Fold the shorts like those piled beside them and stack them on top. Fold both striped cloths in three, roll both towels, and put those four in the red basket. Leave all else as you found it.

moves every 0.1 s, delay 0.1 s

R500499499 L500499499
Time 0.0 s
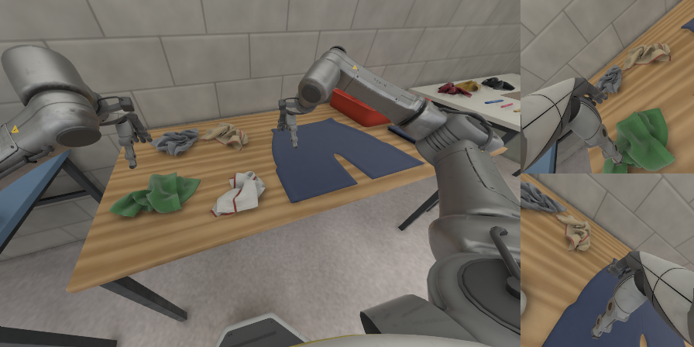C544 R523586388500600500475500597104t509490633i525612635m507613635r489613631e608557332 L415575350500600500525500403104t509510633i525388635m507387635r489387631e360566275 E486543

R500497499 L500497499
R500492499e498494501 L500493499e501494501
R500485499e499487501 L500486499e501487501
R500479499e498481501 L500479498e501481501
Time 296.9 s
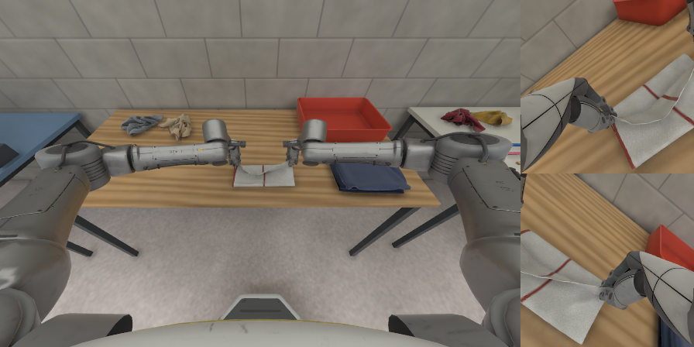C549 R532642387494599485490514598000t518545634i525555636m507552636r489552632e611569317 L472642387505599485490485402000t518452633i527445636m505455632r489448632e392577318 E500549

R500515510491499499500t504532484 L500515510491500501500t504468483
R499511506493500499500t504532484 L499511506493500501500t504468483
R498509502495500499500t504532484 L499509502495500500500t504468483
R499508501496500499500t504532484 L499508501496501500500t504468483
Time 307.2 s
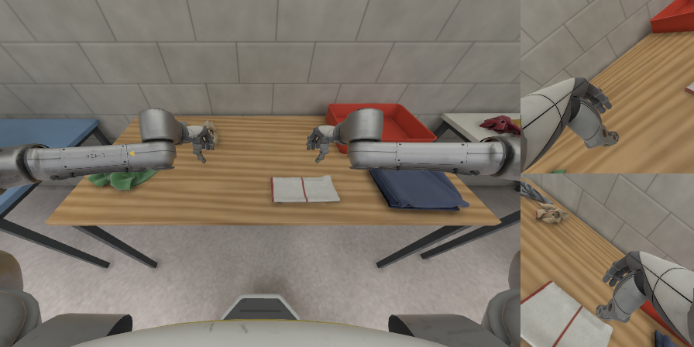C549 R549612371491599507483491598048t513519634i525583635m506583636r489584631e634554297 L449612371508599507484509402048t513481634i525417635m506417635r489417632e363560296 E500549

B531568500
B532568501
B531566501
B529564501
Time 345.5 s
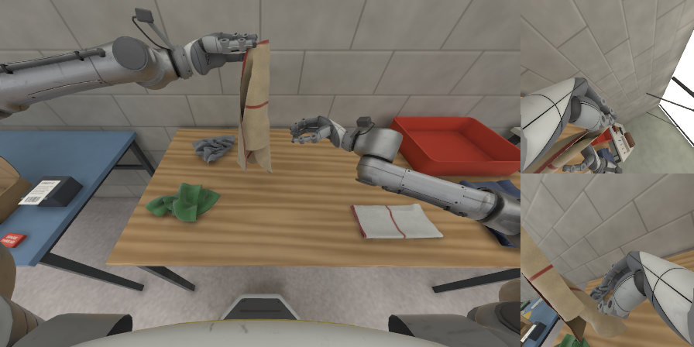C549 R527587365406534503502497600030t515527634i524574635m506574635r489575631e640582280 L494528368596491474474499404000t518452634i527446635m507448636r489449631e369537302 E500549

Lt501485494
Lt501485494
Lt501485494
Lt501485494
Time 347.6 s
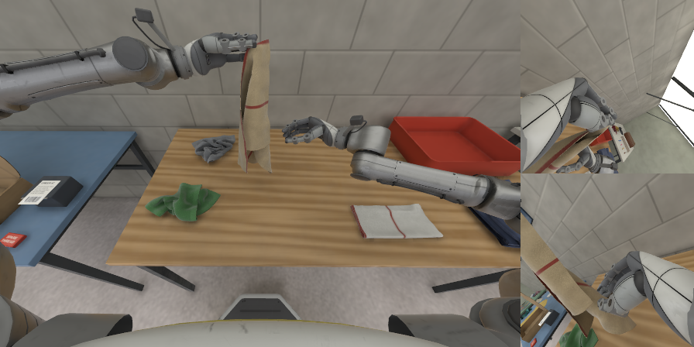C549 R520589366405530488487499599023t515531634i524571635m506570635r489570631e638574288 L494529368596491474474499404000t518452634i527446635m507448636r489449631e369536302 E500549

R480504502499487503500t500503499 Lt501485494
R480504502498487503500t500509498i500496499m500497499 Lt501485494
R485503501498489502500t499497501i500500501m500501500 Lt501485494
R493501500t499500500i500499500m500499500 Lt501485494
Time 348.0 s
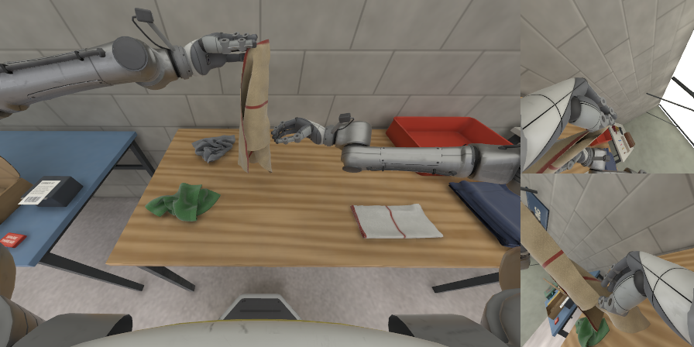C549 R512591366408524469468500595015t516537633i524569635m506569635r489570631e631557302 L494528368596491474474499404000t518452634i527446635m507448636r489449631e369536302 E500549

Rt499492502i500502501m500502501 Lt501485494
Lt501485494
Lt501485494
Lt501485494
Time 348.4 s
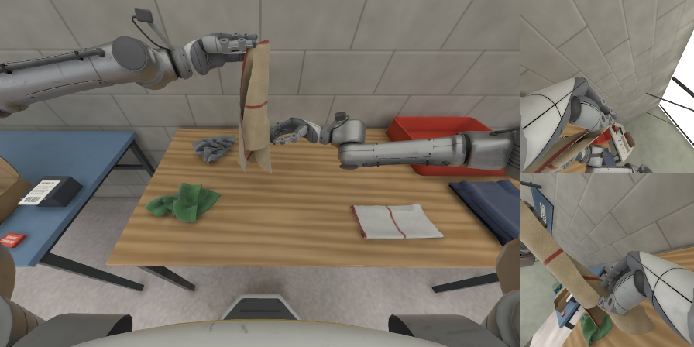C549 R511591366410524464463500593020t516533634i524569635m506569635r489570631e628553305 L494528368596491474474499404000t518452634i527446635m507448636r489449631e369536302 E500549

Lt501485494
Lt501485494
Lt501485494
Lt501485494
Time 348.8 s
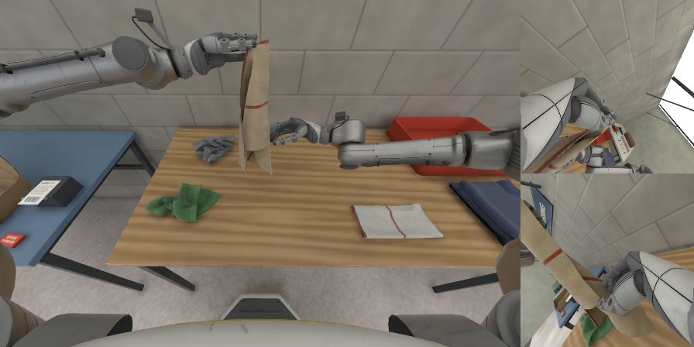C549 R511591366410524464463500593021t516532634i524569635m506570635r489570631e628553305 L494528368596491474474499404000t518452634i527446635m507448636r489449631e369536302 E500549

Lt501485494
Lt501485494
Lt501485494
Lt501485494
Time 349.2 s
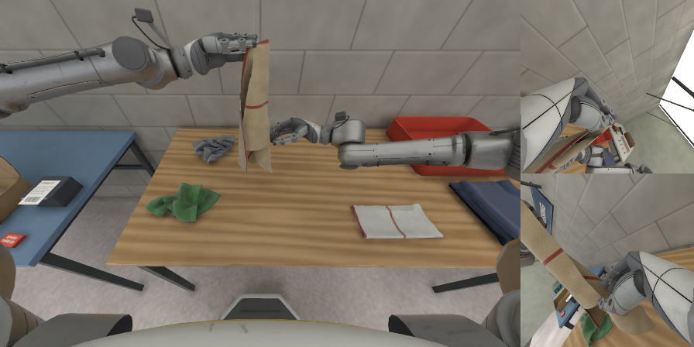C549 R511591366410524464464500593021t516532634i524569635m506570635r489570631e628553305 L494528368596491474474499404000t518452634i527446635m507448636r489449631e369536302 E500549

Lt501485494
Lt501485494
R498499498 Lt501485494
R494499494 Lt501485494
R490499491 Lt501485494
R488499489 Lt501485494
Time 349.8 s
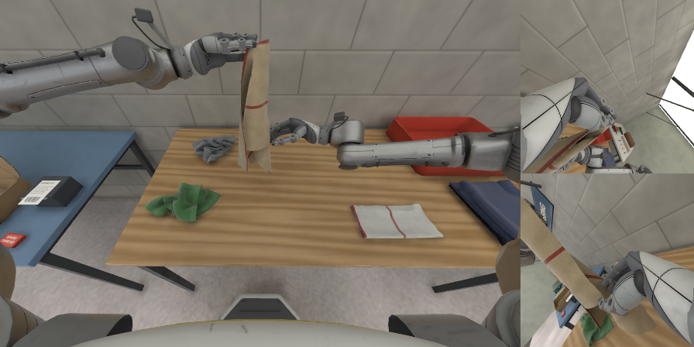C549 R509591365410524465464500593021t516532634i524569635m506570635r489570631e628554305 L494528368596491474474499404000t518452634i527446635m507448636r489449631e369536302 E500549

R487499489 Lt501485494
R487499488 Lt501485494
R488499489 Lt501485494
R493499493 Lt501485494
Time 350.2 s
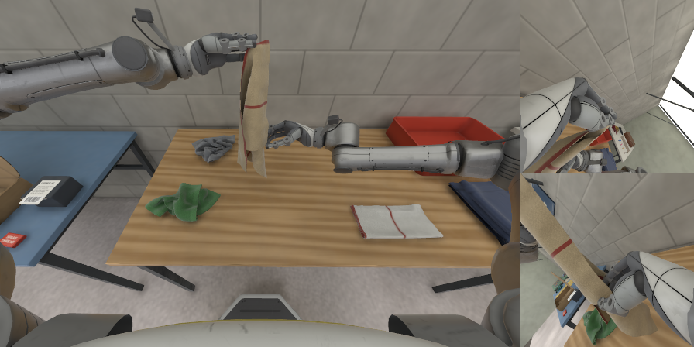C549 R504591361410524464464500593021t516532634i524569635m506570635r489570631e628559304 L494528368596491474474499404000t518452634i527446635m507448636r489449631e369536302 E500549

Lt501485494
Lt501485494
Lt501485494
Lt501485494
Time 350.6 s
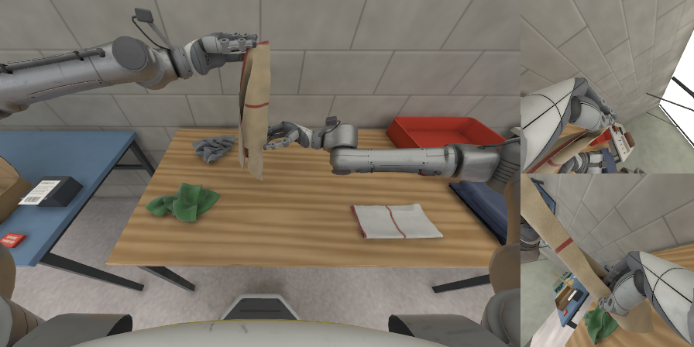C549 R503591360410524465464500593021t516532634i524569635m506570635r489570631e628562304 L494528368596491474474499404000t518452634i527446635m507448636r489449631e369536302 E500549

Lt501485494
Lt501485494
Lt501485494
Lt501485494
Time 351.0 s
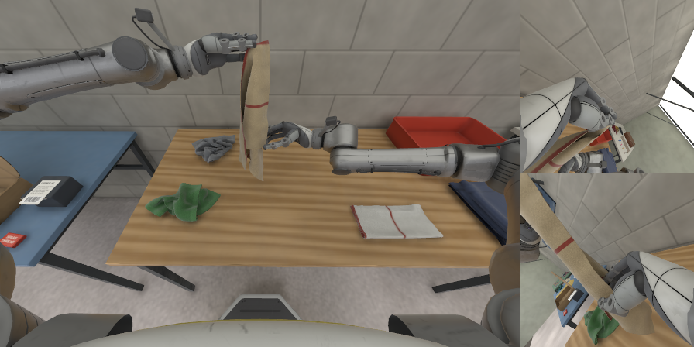C549 R503591360410524465464500593021t516532634i524569635m506570635r489570631e628562304 L494528368596491474474499404000t518452634i527446635m507448636r489449631e369536302 E500549

Lt501485494
Lt501485494
Lt501485494
Lt501485494
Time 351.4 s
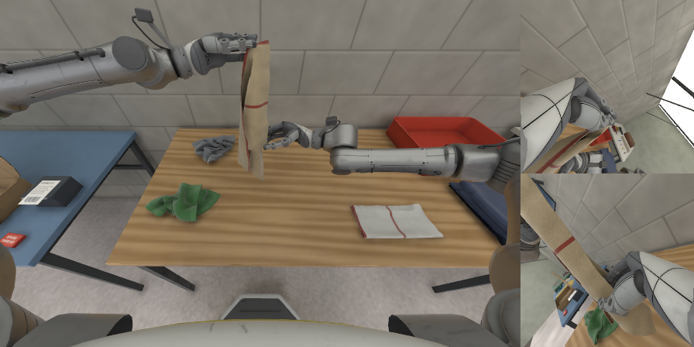C549 R503591360410524465464500593021t516532634i524569635m506570635r489570631e628562304 L494528368596491474474499404000t518452634i527446635m507448636r489449631e369536302 E500549

Lt501485494
Lt501485494
Lt501485494
Lt501485494
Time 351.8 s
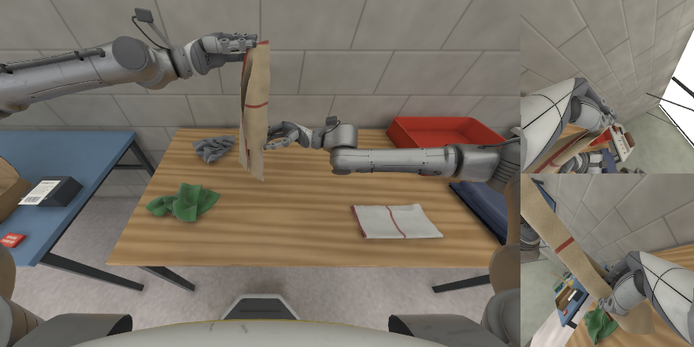C549 R503591360410524465464500593021t516532634i524569635m506570635r489570631e628562304 L494528368596491474474499404000t518452634i527446635m507448636r489449631e369536302 E500549

Lt501485494
Lt501485494
Lt501485494
Lt501485494
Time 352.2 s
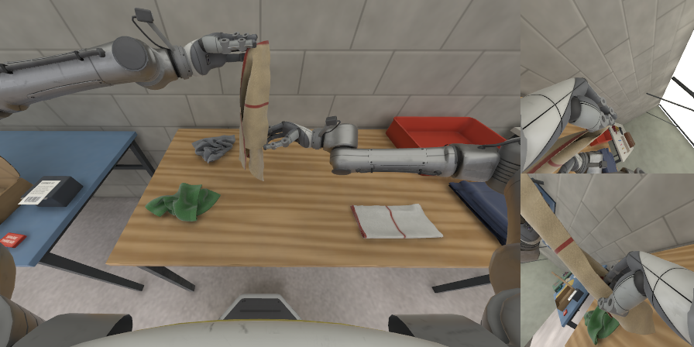C549 R503591360410524465464500593021t516532634i524569635m506570635r489570631e628562304 L494528368596491474474499404000t518452634i527446635m507448636r489449631e369536302 E500549

Lt501485494
Lt501485494
Lt501485494
Lt501485494
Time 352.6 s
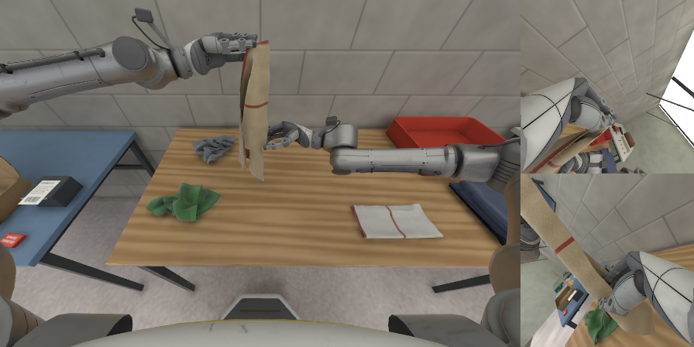C549 R503591360410524465464500593021t516532634i524569635m506570635r489570631e628562304 L494528368596491474474499404000t518452634i527446635m507448636r489449631e369536302 E500549

Lt501485494
Lt501485494
Lt501485494
Lt501485494
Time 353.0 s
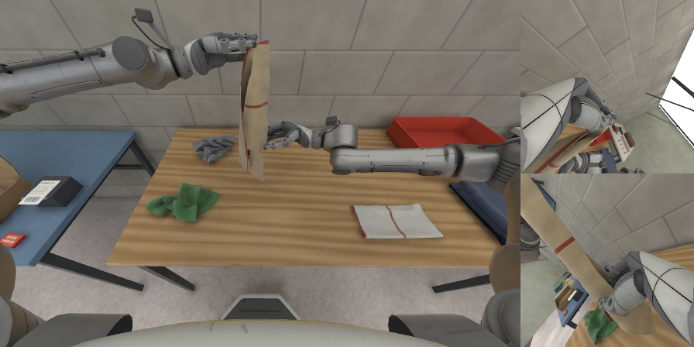C549 R503591360410524465464500593021t516532634i524569635m506570635r489570631e628562304 L494528368596491474474499404000t518452634i527446635m507448636r489449631e369536302 E500549

Lt501485494
Lt501485494
Lt501485494
Lt501485494
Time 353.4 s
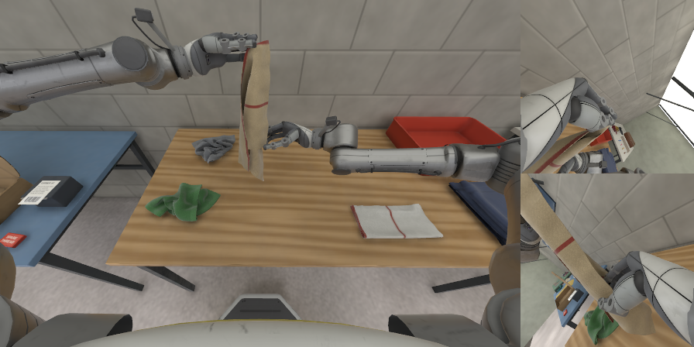C549 R503591360410524465464500593021t516532634i524569635m506570635r489570631e628562304 L494528368596491474474499404000t518452634i527446635m507448636r489449631e369536302 E500549

Lt501485494
Lt501485494
Lt501485494
Lt501485494
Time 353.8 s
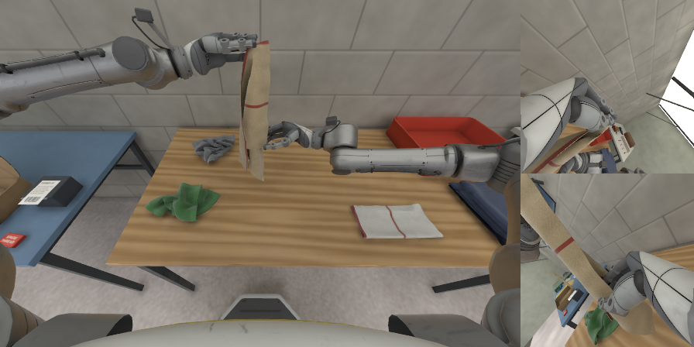C549 R503591360410524465464500593021t516532634i524569635m506570635r489570631e628562304 L494528368596491474474499404000t518452634i527446635m507448636r489449631e369536302 E500549

Lt501485494
Lt501485494
Lt501485494
Lt501485494
Rt500501500 Lt501485494
R498499499t501504500i500496500m500496500r500497500 Lt501485494
R497499499t501505500m500495500r500496500 Lt501485494
R497499499i500495500m500495500r500496500 Lt501485494
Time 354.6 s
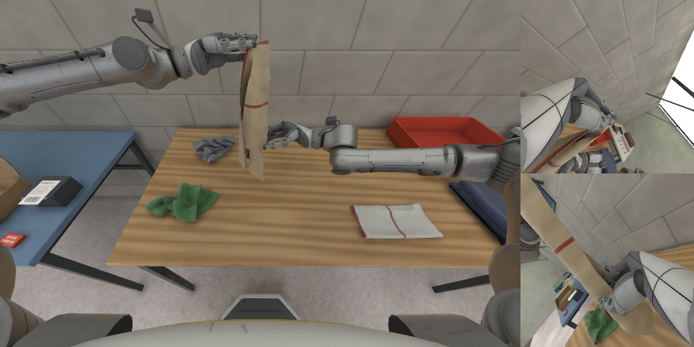C549 R502591360410524464464500593017t516534634i525567635m506568635r489568631e628562304 L494528368596491474474499404000t518452634i527446635m507448636r489449631e369536302 E500549

Rt501504500i500495500m500495500r500496500 Lt501485494
Ri500495500m500495500r500496500 Lt501485494
Rt501503500i500495500m500495500r500496500 Lt501485494
Rt501503500i500495500m500495500r500496500 Lt501485494
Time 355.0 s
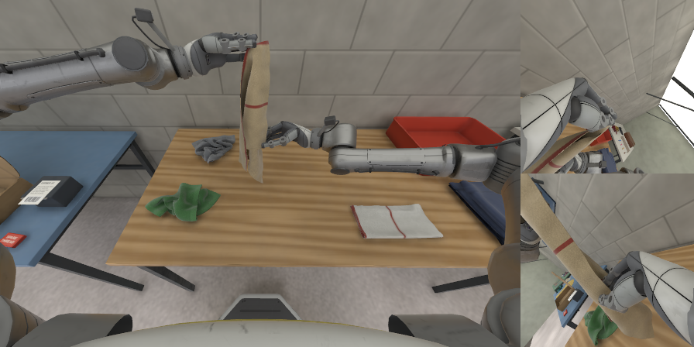C549 R502591360410524465464500593006t517539634i525561635m506561635r489563631e627562305 L494528368596491474474499404000t518452634i527446635m507448636r489449631e369536302 E500549

Rt501503500i500495500m500495500r500496500 Lt501485494
Rt501503501i500494500m500495500r500495500 Lt501485494
Rt501503501i500494500m500495500r500495500 Lt501485494
Rt501505500i500494499m500495500r500495500 Lt501485494
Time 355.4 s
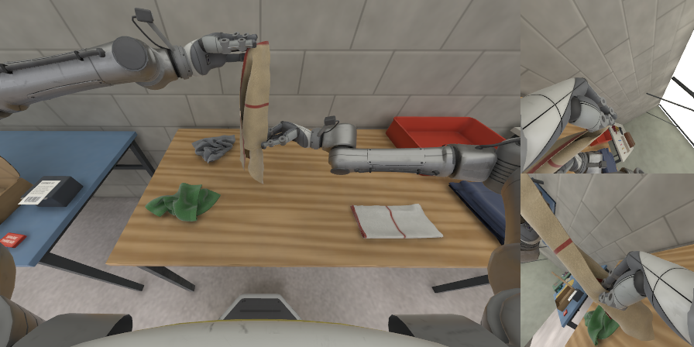C549 R502591360410524465464500593000t517541635i525556636m506555636r489558631e627563305 L494528368596491474474499404000t518452634i527446635m507448636r489449631e369536302 E500549

Rt501507500r500495500 Lt501485494
Rt501508499i499496499m500499499r500496500 Lt501485494
Rt502520493i497490496m500494497 Lt501485494
Rt504533485i495482492m499490494 Lt501485494
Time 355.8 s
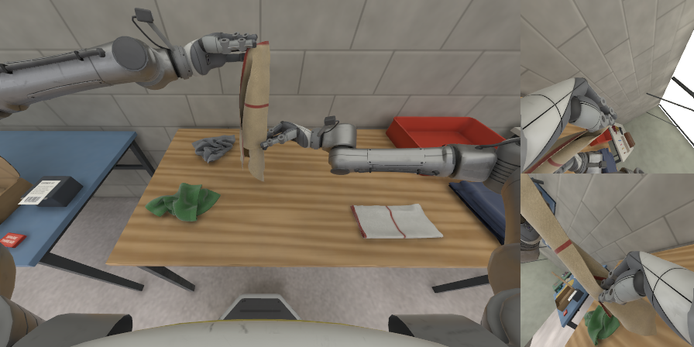C549 R502591360410524465464500593000t517542636i526555636m506554636r489552631e627563305 L494528368596491474474499404000t518452634i527446635m507448636r489449631e369536302 E500549

Rt505540479i493478489m499487493 Lt501485494
Rt505539480i495478489 Lt501485494
R500498498t505537481 Lt501485494
Rt504534482 Lt501485494
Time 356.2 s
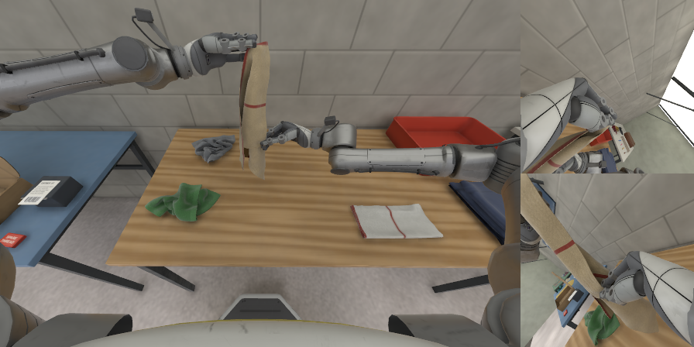C549 R502591360410524464463500593000t518548634i526556636m503548634r489550631e627562305 L494529368596491474474499404000t518452634i527446635m507448636r489449631e369536302 E500549

Rt504534482 Lt501485494
Rt504534482 Lt501485494
Rt504534482 Lt501485494
Rt504534482 Lt501485494
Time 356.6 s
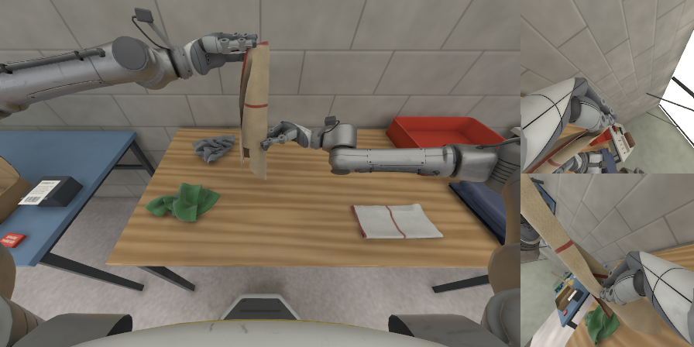C549 R502591360410524464463500593000t518548634i526556636m504547633r489550631e627562305 L494528368596491474474499404000t518452634i527446635m507448636r489449631e369536302 E500549

Rt504534482 Lt501485494
Rt504534482 Lt501485494
Rt504534482 Lt501485494
Rt504534482 Lt501485494
Rt504534482 Lt501485494
Rt504534482 Lt501485494
Rt504534482 Lt501485494
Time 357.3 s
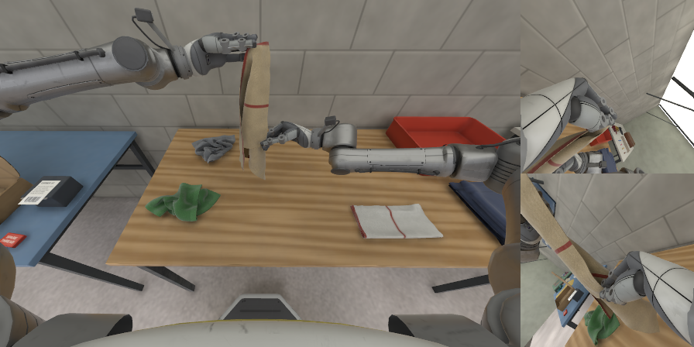C549 R502591360410524464463500593000t518548634i526556636m504547633r489550631e627562305 L494528368596491474474499404000t518452634i527446635m507448636r489449631e369536302 E500549

Rt504534482 Lt501485494
Rt504534482 Lt501485494
R502498499501501499500t504534482 L500499498t501485494
R510494498502503496500t504534482 L499499498501500502500t501485494
R518489497504506492500t504534482 L498500497501500503500t501485494
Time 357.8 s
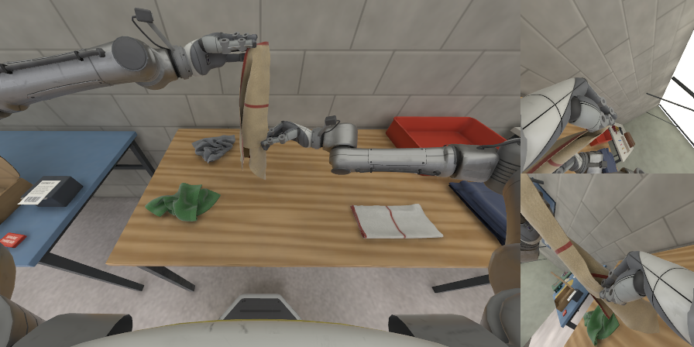C549 R503591360410525465464500593000t518548634i526556636m504547633r489550631e628562304 L493529368596491474474499404000t518452634i527446635m507448636r489449631e369536302 E500549

R521486497504507491500t504534482 L498499496501500503500t501485494
R521487497504507491500t504534482m502494497 L498499496501500503500t501485494
R520487498504507491500t504533482 L497500497501500503500t501485494
R520488498504507491500t504533482 L496501498501500503500t501485494
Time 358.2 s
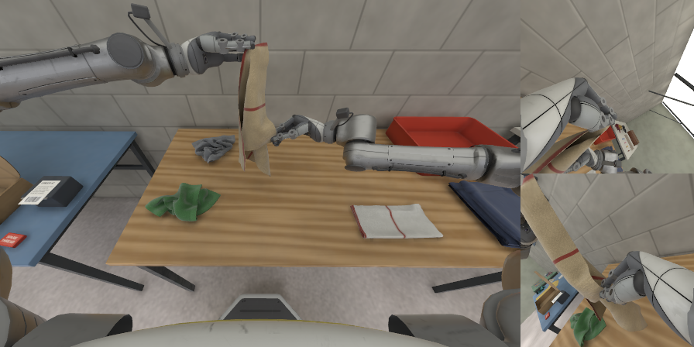C549 R511586360411539476474499596000t518549634i526557636m504547633r489550631e634560297 L492529367596496474474499404000t518452634i527446635m507448636r489449631e369534301 E500549

R520487498504507492500t504533482 L497501497501500503500t501485494
R518489498504506493500t504533482 L497500497501500502500t501485494
R510493497502503495500t504533482 L499499497501500501500t501485494
R503497498501501498500t504533482 Lt501485494
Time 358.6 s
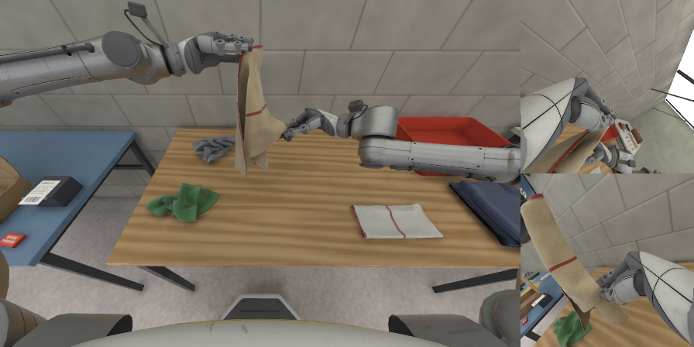C549 R519582361414549487482496598000t518549634i526557636m504547633r489550631e639556291 L491530367596500474474500404000t518452634i527446635m507448636r489449631e368533300 E500549

Rt504533482 Lt501485494
Rt504533482 Lt501485494
Rt504533482 Lt501485494
Rt504533482 Lt501485494
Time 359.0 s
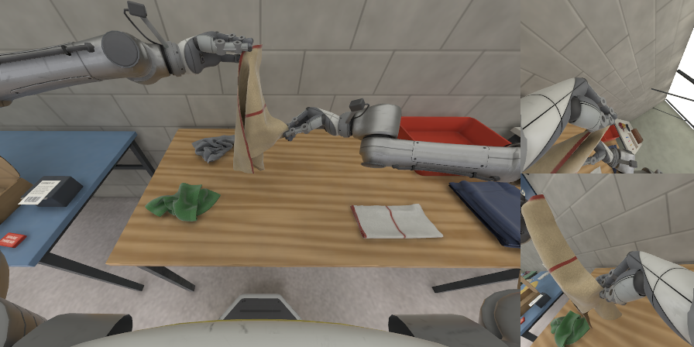C549 R520582360414550487483495598000t518549634i526557636m504547633r489550631e639555290 L491530367596500474474500404000t518452634i527446635m507448636r489449631e368533299 E500549

Rt504533482 Lt501485494
Rt504533482 Lt501485494
Rt504533482 L500499499t501485494
Rt504533482 Lt501485494
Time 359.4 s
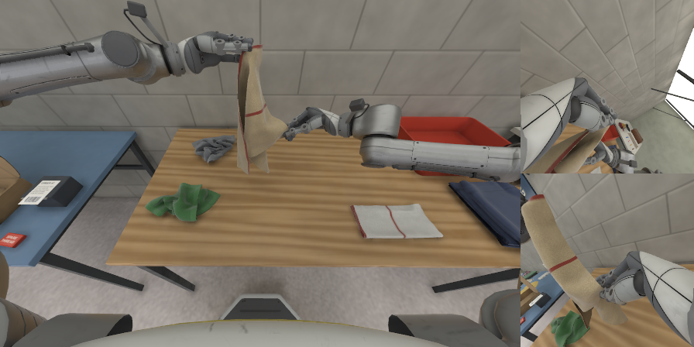C549 R520582360414550487483495598000t518549634i526557636m504547633r489550631e639555290 L491530367596500474474500404000t518452634i527446635m507448636r489449631e368533299 E500549

Rt504533482 Lt501485494
Rt504533482 Lt501485494
Rt504533482 Lt501485494
Rt504533482 Lt501485494
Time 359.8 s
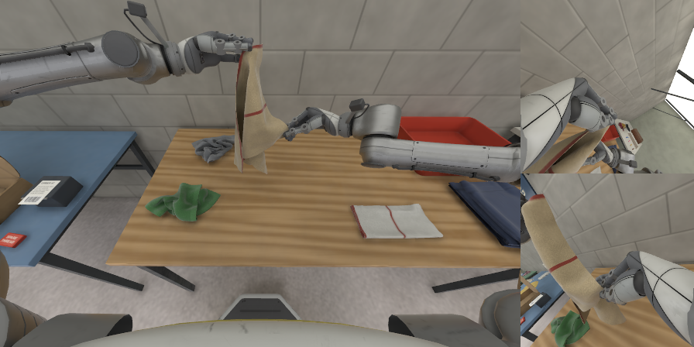C549 R520582360414550487483495598000t518549634i526557636m504547633r489550631e639555290 L491530367596500474474500404000t518452634i527446635m507448636r489449631e368533300 E500549

Rt504533482 Lt501485494
Rt504533482 Lt501485494
Rt504533482 Lt501485494
Rt504533482 Lt501485494
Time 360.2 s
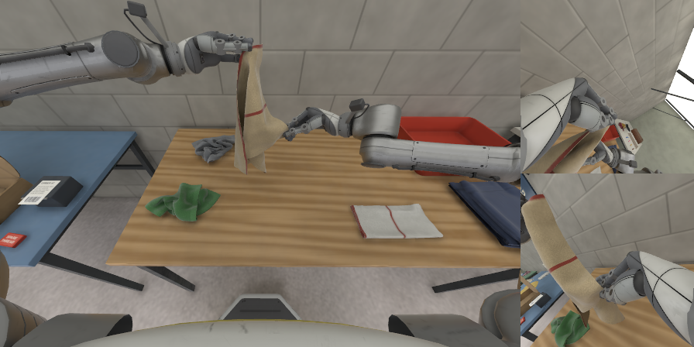C549 R520582360414550487483495598000t518549634i526557636m504547633r489550631e639555290 L491530367596500474474500404000t518452634i527446635m507448636r489449631e368533299 E500549

Rt504533482 Lt501485494
Rt504533482 Lt501485494
Rt504533482 Lt501485494
Rt504533482 Lt501485494
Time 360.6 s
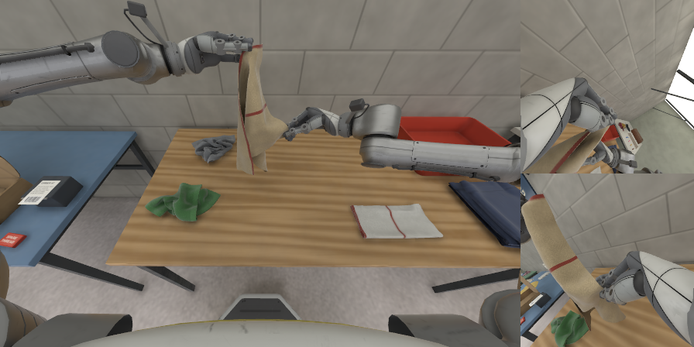C549 R520582360414550487483495598000t518549634i526557636m504547633r489550631e639555290 L491530367596500474474500404000t518452634i527446635m507448636r489449631e368533300 E500549

Rt504533482 Lt501485494
Rt504533482 Lt501485494
Rt504533482 Lt501485494
Rt504533482 Lt501485494
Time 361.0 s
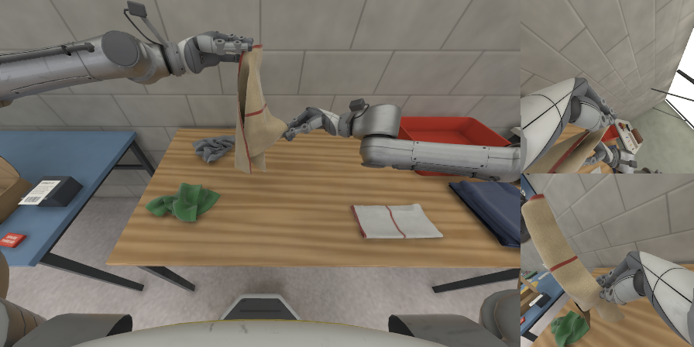C549 R520582360414550487483495598000t518549634i526557636m504547633r489550631e639555290 L491530367596500474474500404000t518452634i527446635m507448636r489449631e368533300 E500549

Rt504533482 Lt501485494
Rt504533482 Lt501485494
Rt504533482 Lt501485494
Rt504533482 Lt501485494
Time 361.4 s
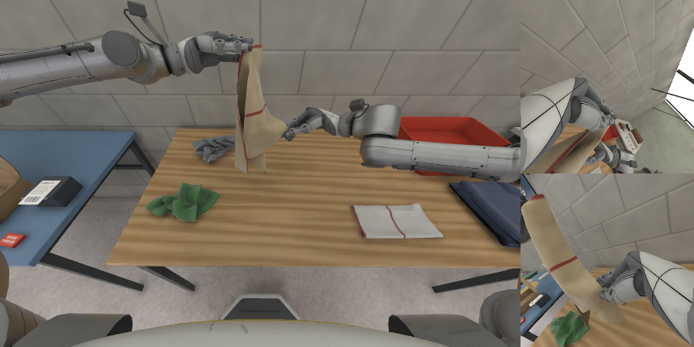C549 R520582360414550487483495598000t518549634i526557636m504547633r489550631e639555290 L491530367596500474474500404000t518452634i527446635m507448636r489449631e368533300 E500549

Rt504533482 Lt501485494
Rt504533482 Lt501485494
Rt504533482 Lt501485494
Rt504533482 Lt501485494
Rt504533482 Lt501485494
Rt504533482 Lt501485494
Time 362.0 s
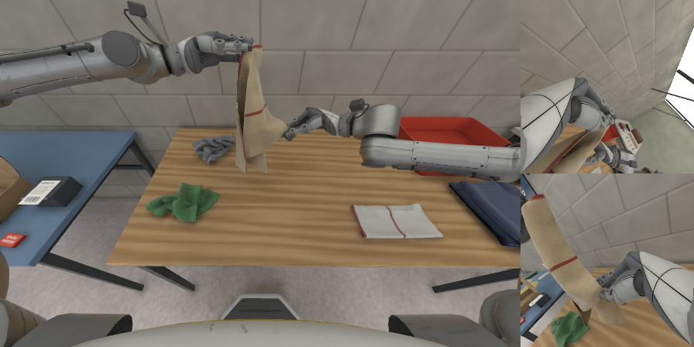C549 R520582360414550487483495598000t518549634i526557636m504547633r489550631e639555290 L491530367596500474474500404000t518452634i527446635m507448636r489449631e368533300 E500549

R501497499501500498500t504533482 L497500498t501485494
R505491499502501495500t504533482 L491501498t501485494
R508485499503502492500t504533482 L485503497500499500500t501485494
R509483498504502491500t504533482 L483503496t501485494
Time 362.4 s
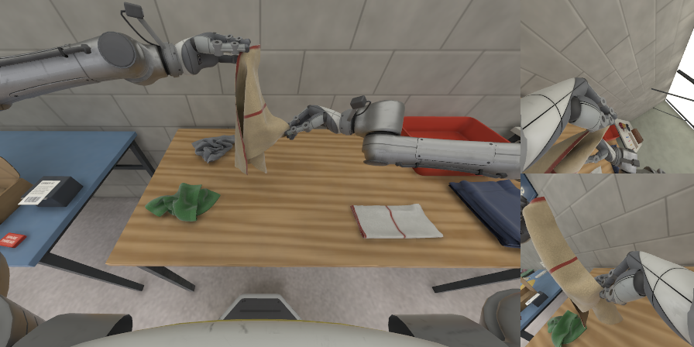C549 R521580360416554489483494598000t518549634i526557637m504547633r489550631e639553289 L489530367597500474474500403000t518452634i527446635m507448636r489449631e366535299 E500549

R509483498505501491500t504533482e499470497 L484503496500499500500t501485494
R508483498504501491500t504533482 L486505497500499500500t501485494
R508481500504502491500t504533482 L487506497t501485494
R508481500504502491500t504533482 L487507497500499500500t501485494
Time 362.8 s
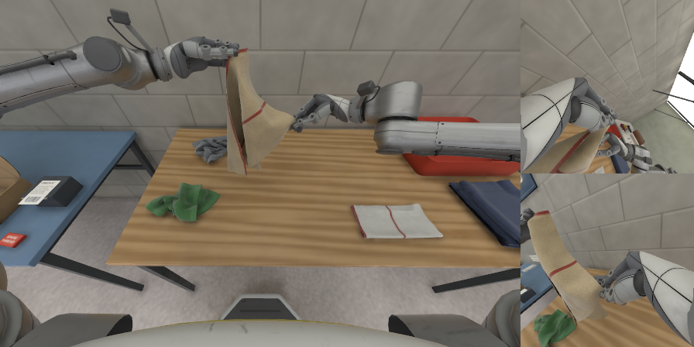C549 R525574361424565494484491598000t518549634i526557637m504546633r489550631e640541287 L482532366597500476476500403000t518452634i527447635m507448636r489449631e363539295 E500549

R506481499504501491500t504533482 L487507497500499500500t501485494
R505480498505501491500t504533482 L488507497500499500500t501485494
R504479499505501491500t504533482 L489508497500499500500t501485494
R504480499504502490500t504533483 L490508496500499500500t501485494e496508495
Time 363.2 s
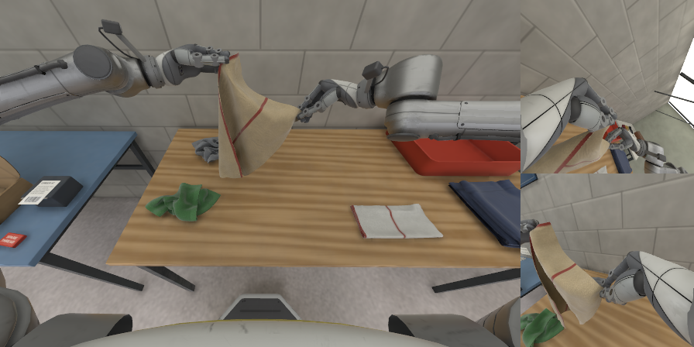C549 R528566361432574500485486598000t518549634i526558637m504546633r489550631e640532285 L477536366597500477477500403000t518452634i527447635m507448636r489449631e360544291 E500549

R504480499504502490500t504532482 L490508496500499500500t501485494
R502479499504502491500t504532482 L491508496t501485494
R501478500504501491500t504532482 L493510497500499500500t501485494
R501478500504501491500t504532482 L494510497t501485494
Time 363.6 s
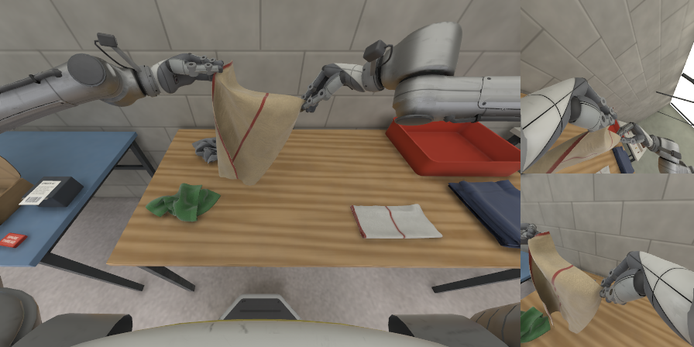C549 R530559362443582506485483597000t519550634i526558637m504545633r489550631e639525285 L473540365598500479479500402000t518452634i527447635m507448636r489449631e357547288 E500549

R500478500505502491500t504532482 L494510497500499500500t501485494
R499478499505502491500t504532482 L495510496500499500500t501485494
R497477499504502491500t504531482 L496510496501498500500t501485494
R497478499504502491500t504531482 L497511496t501485494
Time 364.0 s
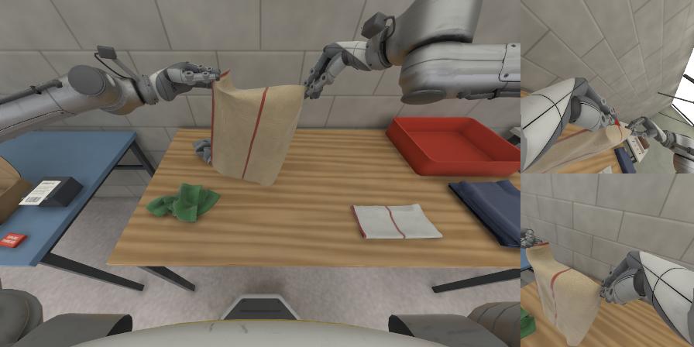C549 R530550362454588513485478596000t519550634i526558637m504545632r489550631e636519286 L471545364598500480480500402000t518452634i527447635m507448636r489449631e356550285 E500549

R497482499504501493500t504531483 L497508497500499500500t501485494
R499490499502500496500t504531483 Lt501485494
Rt504531483e497495500 Lt501485494
R501499499t504531483 Lt501485494
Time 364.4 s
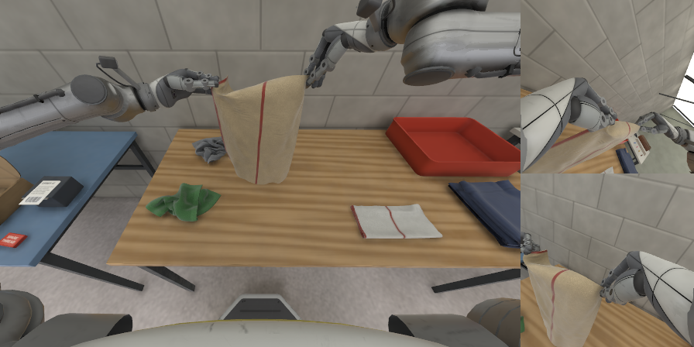C549 R530545363462591517484476596000t519551633i526558637m504544632r489550631e633515288 L470548363598500482482500402000t518452634i527447635m507448636r489449631e355552283 E500549

Rt504531483 L501499498t501485494
Rt504531483 Lt501485494
Rt504531483 Lt501485494
Rt504531483 Lt501485494
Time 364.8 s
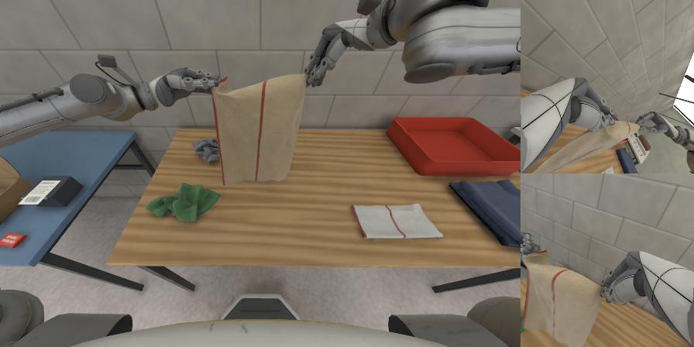C549 R530544363462591517484476596000t519551633i526558637m504544632r489550631e633513287 L470547363598500482482500402000t518452634i527447635m507448636r489449631e355551283 E500549

Rt504531483 Lt501485494
Rt504531483 Lt501485494
Rt504531483 Lt501485494
Rt504531483 Lt501485494
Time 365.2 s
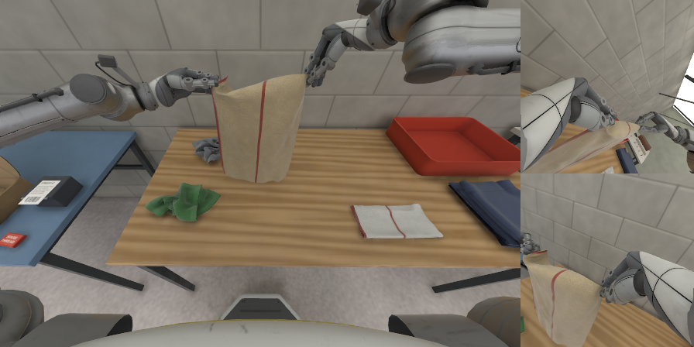C549 R530544363462591516484476596000t519551633i526558637m504544632r489550631e633513287 L470547363598500482482500402000t518452634i527447635m507448636r489449631e355551283 E500549

Rt504531483 Lt501485494
Rt504531483 Lt501485494
Rt504531483 Lt501485494
Rt504531483 Lt501485494
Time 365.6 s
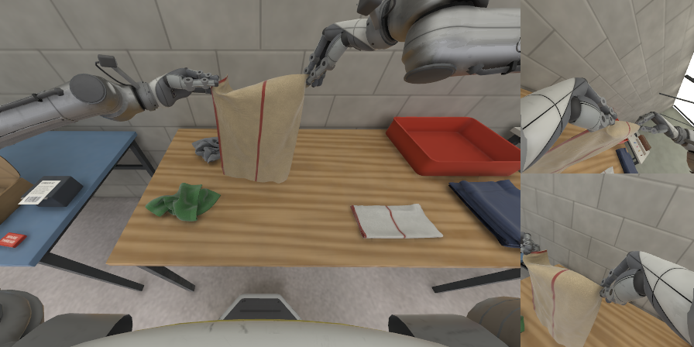C549 R530544363462591516484476596000t519551633i526558637m504544632r489550631e633513287 L470547363598500482482500402000t518452634i527447635m507448636r489449631e355551283 E500549

Rt504531483 Lt501485494
Rt504531483 Lt501485494
Rt504531483 Lt501485494
Rt504531483 Lt501485494
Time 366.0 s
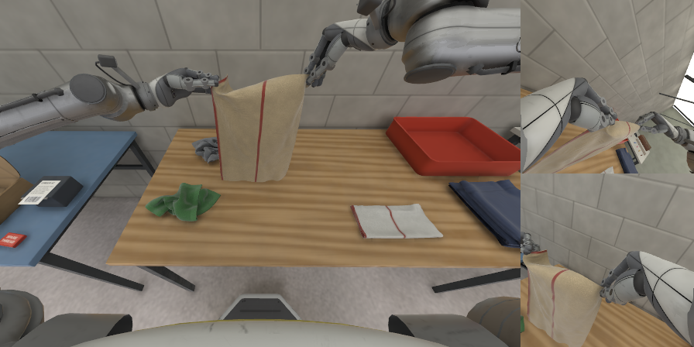C549 R530544363462591516484476596000t519551633i526558637m504544632r489550631e633513287 L470547363598500482482500402000t518452634i527447635m507448636r489449631e355551283 E500549

Rt504531483 Lt501485494
Rt504531483 Lt501485494
Rt504531483 Lt501485494
Rt504531483 Lt501485494
